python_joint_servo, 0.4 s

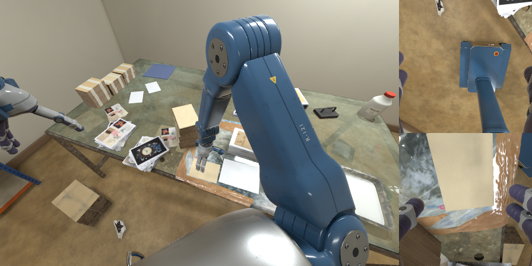R joints 131 -2 117 5 -13 -136, 461 -219 117, 0 0 -100, -68 73 0, 92, tips 0 -55 146, 12 54 147, -12 54 147. L joints 160 0 89 0 -70 90, 547 225 446, 0 0 -100, 0 -100 0, 126, tips 0 75 145, 12 -74 147, -12 -74 147. Torso joints 771. Camera 149 -33 768, 57 -28 -78, -43 -90 1
right.servo_j([2.281, -0.033, 2.036, 0.085, -0.227, -2.379])
right.gripper.move(0.092)
right.move_thumb(0.000, -0.055, 0.146)
right.move_index(0.012, 0.054, 0.147)
right.move_middle(-0.012, 0.054, 0.147)
left.servo_j([2.789, 0.000, 1.548, 0.000, -1.224, 1.571])
left.gripper.move(0.126)
left.move_thumb(0.000, 0.075, 0.145)
left.move_index(0.012, -0.074, 0.147)
left.move_middle(-0.012, -0.074, 0.147)
torso.move(0.771)

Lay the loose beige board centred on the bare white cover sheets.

right.servo_j([2.043, -0.025, 1.930, 0.153, -0.096, -2.530])
right.gripper.move(0.093)
left.servo_j([2.790, 0.000, 1.550, 0.000, -1.224, 1.571])
